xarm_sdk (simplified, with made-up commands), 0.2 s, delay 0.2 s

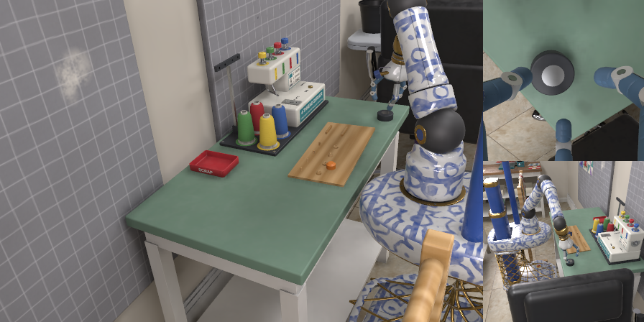R 307 -448 806, 23 0 -97, 49 -86 12, 67, tips 0 -42 147, 36 21 147, -36 21 147. Base. Camera -89 1069 1470, 49 -71 -50, -85 -52 -10
arm.set_servo_cartesian([307.2, -448.5, 806.0, 173.1, -11.1, 31.2])
arm.set_gripper_position(403)
arm.move_thumb(0.0, -42.0, 146.9)
arm.move_index(36.0, 20.7, 146.6)
arm.move_middle(-35.8, 21.0, 146.7)
base.move(0.0, 0.0, 0.0)

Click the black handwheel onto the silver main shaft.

arm.set_servo_cartesian([307.7, -447.3, 801.3, 173.1, -11.0, 31.1])
arm.set_gripper_position(404)
arm.move_thumb(0.0, -41.7, 146.9)
arm.move_index(36.4, 20.6, 146.5)
arm.move_middle(-36.3, 20.5, 146.6)
base.move(0.0, -0.1, 0.0)
